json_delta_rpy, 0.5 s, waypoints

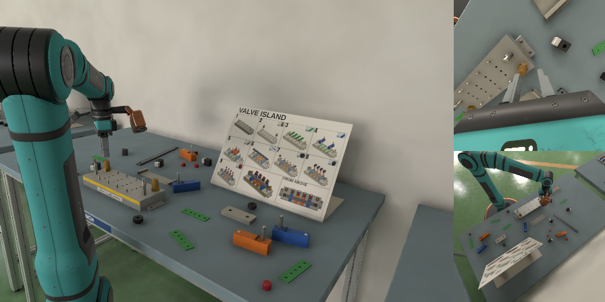R 436 248 99, 0 0 -100, 64 77 0, 33. Camera -385 -568 469, 88 37 -31, 40 -92 4

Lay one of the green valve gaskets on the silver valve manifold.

{"arm": {"position": {"x": 84.3, "y": 108.3, "z": -0.3}, "rotation": {"roll": 0.2, "pitch": -0.2, "yaw": -38.3}, "grip": 0.37}}
